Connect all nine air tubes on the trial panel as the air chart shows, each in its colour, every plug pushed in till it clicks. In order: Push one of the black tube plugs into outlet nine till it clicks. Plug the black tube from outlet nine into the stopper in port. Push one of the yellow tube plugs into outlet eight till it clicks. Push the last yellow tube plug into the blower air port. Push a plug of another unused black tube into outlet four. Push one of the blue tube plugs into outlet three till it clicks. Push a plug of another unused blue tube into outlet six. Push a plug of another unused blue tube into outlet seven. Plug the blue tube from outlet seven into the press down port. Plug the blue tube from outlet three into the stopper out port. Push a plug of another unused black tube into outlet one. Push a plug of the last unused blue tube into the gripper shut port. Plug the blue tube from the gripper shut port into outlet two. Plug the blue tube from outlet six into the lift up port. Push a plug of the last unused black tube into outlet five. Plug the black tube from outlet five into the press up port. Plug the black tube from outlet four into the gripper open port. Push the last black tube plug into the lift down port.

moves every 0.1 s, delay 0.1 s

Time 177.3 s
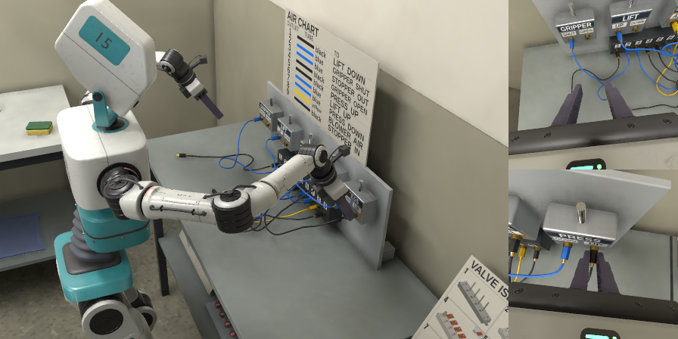C531 R573743593546586521541500409014e493689522 L470722715552582524541500409047e374683740

L496504459499477501500
R500500500 L496510457499472501500
R499499500 L496517461499470501500e564470464
R494491498 L496525468498468501500e559480461
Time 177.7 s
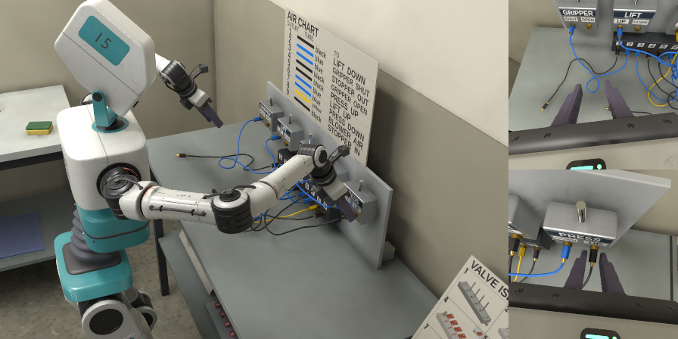C531 R573743593546586521541500409025e493689522 L469724699542582538567500426047e395671733

R486482494500500501500 L496530474498467501500e551486460
R470477486499502503500e487488482 L497534481498467501500e544493462
R454477478497504506521 L498537486498467500500e538504469
R444484473496506511500 L498540490497468500500e531508474
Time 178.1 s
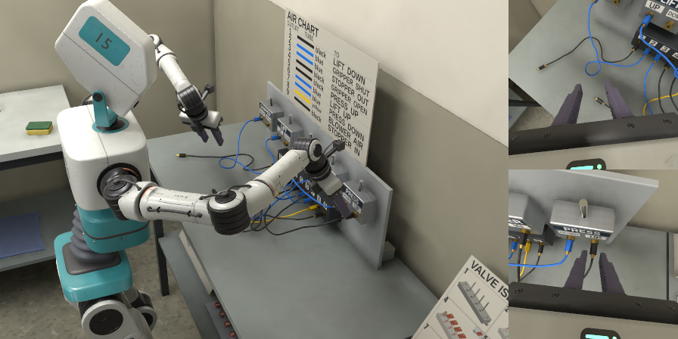C531 R566736589545587520540501408025e490686517 L468737687517584552594501467047e419665716

R442493472495508514500 L499541493497468499500e525510477
R448499474496507513500 L500543497498469499500e522518484
R456501478497505510500 L500544499498471499500
R468501485498503507500 L500542500498477499500
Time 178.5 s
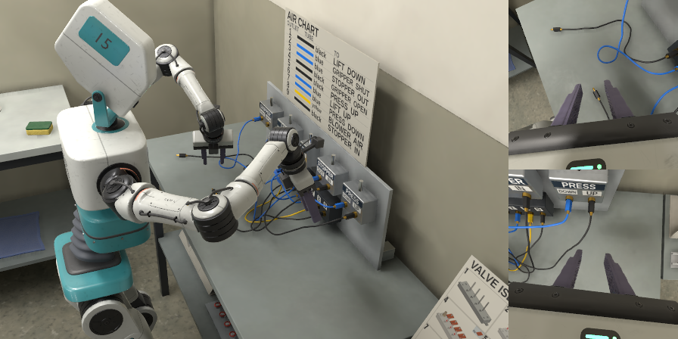C531 R543731577532594511530501405046e483684507 L468755684492585552599500516047e432670706

R480501491 L500537500499483499500
R490501496 L500527500499490499500
L500518499
L500509500
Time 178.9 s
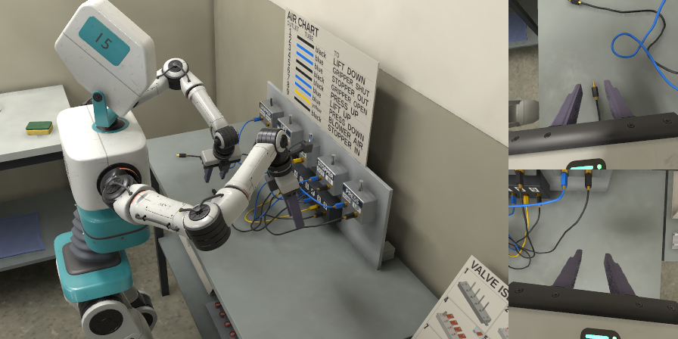C531 R533732572527596508528501404046e479685503 L468771684479586546591500542047e437681705

L500502500500500500500
hold
L500500500
L500501500500500500476
L501506499
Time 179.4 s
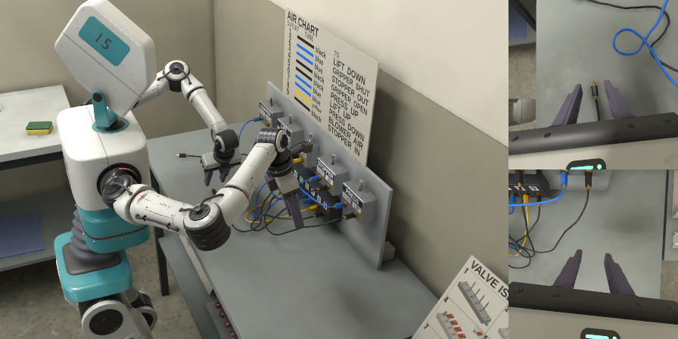C531 R533732572527596508528501404046e479685503 L468773684479586546590500543047e438682705

L502513499
L502520499
L501523499500499500500
L500519500
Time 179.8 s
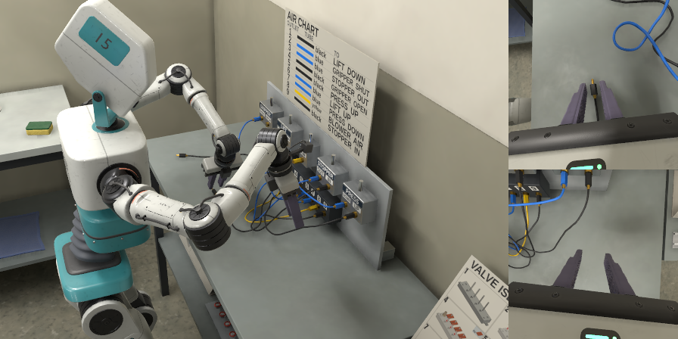C531 R533732572527596508528501404046e480685503 L468778684478586546590500543023e439685704

L500512500
L500506500
hold
hold
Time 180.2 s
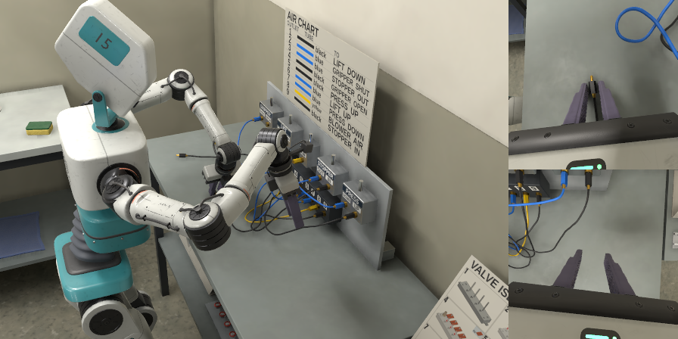C531 R533732572527596508528501404046e480685503 L468784684478586546590500544023e441689703

L500500500500500500478
hold
hold
hold
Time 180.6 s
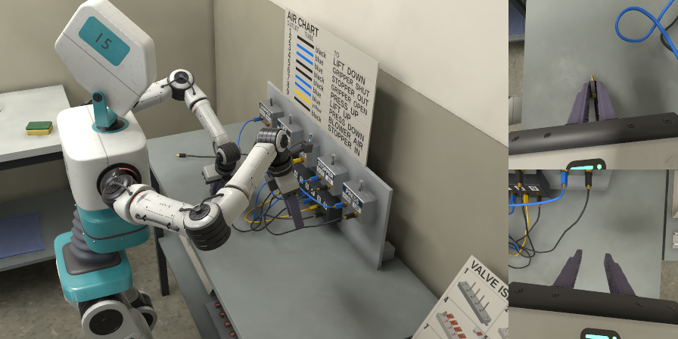C531 R533732572527596508528501404046e480685503 L468784684478586546590500544015e441689703

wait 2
L500490500
L500479500500502500500
L501465501499508500500
L502455503500514500500
